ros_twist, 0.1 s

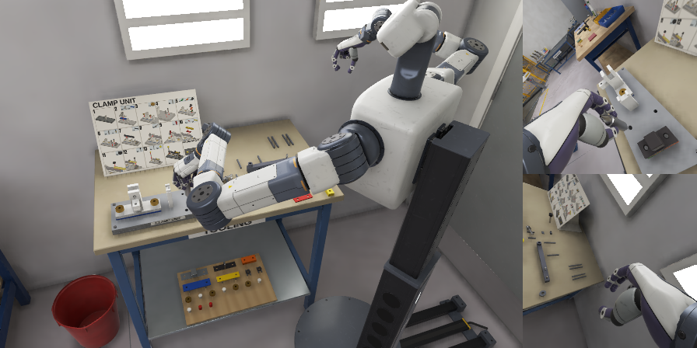R 450 -400 386, 0 -1 -100, 99 17 0, 36, tips 15 21 124, 24 72 125, 6 72 125, -10 40 66, -22 39 59. L 592 296 142, 3 2 -100, -54 -84 -3, 12, tips 15 -33 124, 24 -62 125, 6 -59 125, -10 -43 56, -22 -42 51. Base. Camera -261 879 1015, 51 -58 -63, -74 -67 2

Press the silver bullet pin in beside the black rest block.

right_twist: {linear: {x: 0.000, y: 0.000, z: 0.000}, angular: {x: 0.00, y: 0.00, z: 0.00}}
right_gripper: {position: 0.036}
right_thumb: {thumb_x: 0.000, thumb_y: 0.000, thumb_z: 0.000}
right_index: {index_x: 0.000, index_y: 0.000, index_z: 0.000}
right_middle: {middle_x: 0.000, middle_y: 0.000, middle_z: 0.000}
right_ring: {ring_x: 0.000, ring_y: 0.000, ring_z: 0.000}
right_little: {little_x: 0.000, little_y: 0.000, little_z: 0.000}
left_twist: {linear: {x: 0.012, y: 0.028, z: -0.111}, angular: {x: -0.07, y: 0.02, z: 0.09}}
left_gripper: {position: 0.000}
left_thumb: {thumb_x: 0.006, thumb_y: 0.011, thumb_z: 0.003}
left_index: {index_x: 0.000, index_y: 0.000, index_z: 0.000}
left_middle: {middle_x: 0.000, middle_y: 0.000, middle_z: 0.000}
left_ring: {ring_x: 0.000, ring_y: 0.000, ring_z: 0.000}
left_little: {little_x: 0.000, little_y: 0.000, little_z: 0.000}
cmd_vel: {linear: {x: 0.000, y: 0.000}, angular: {z: 0.00}}
